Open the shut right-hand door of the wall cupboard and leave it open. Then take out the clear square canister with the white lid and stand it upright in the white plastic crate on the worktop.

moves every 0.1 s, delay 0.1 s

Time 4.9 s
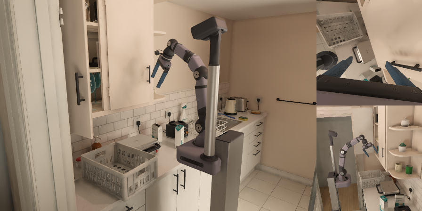C512 R493542636457586527479461590128e562523565

R506459531486536529500
R509458529486534529500
R510463525488529526500
R510470518490521521500
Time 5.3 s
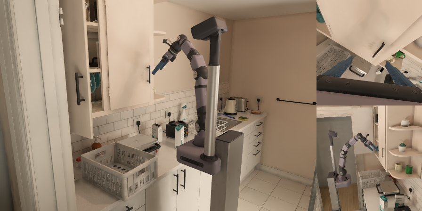C512 R496524649440571537541487590128e562524569

R506483509495511512500
R501494504499504504500
hold
hold
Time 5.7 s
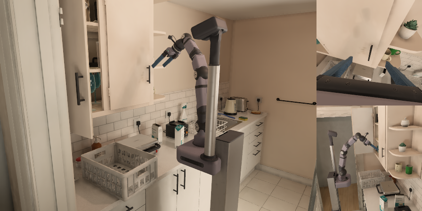C512 R498517653436565542555501583128e563524570

R492509506501499499460
R482518514501499500460
R473526522500499500460
R469529524501499500460
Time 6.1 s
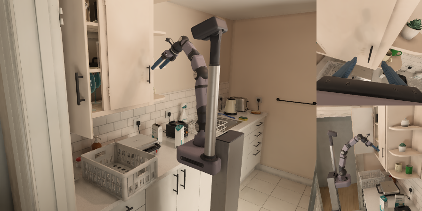C512 R495521655436564542554500584095e562524571

R474525520501500500460
R482518513500500500482
R488512508
R491509507
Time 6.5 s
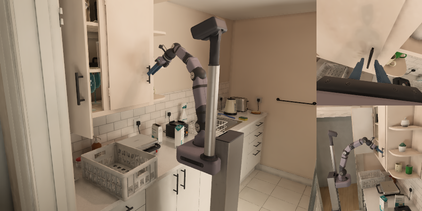C512 R483533664436565541554500584040e559525575

R494505504
hold
hold
R501499499501500500460
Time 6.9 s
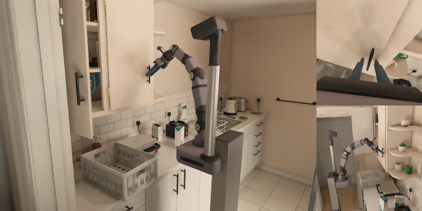C512 R480535665436565541554499584040e558526576

hold
hold
hold
R500500500500500500500
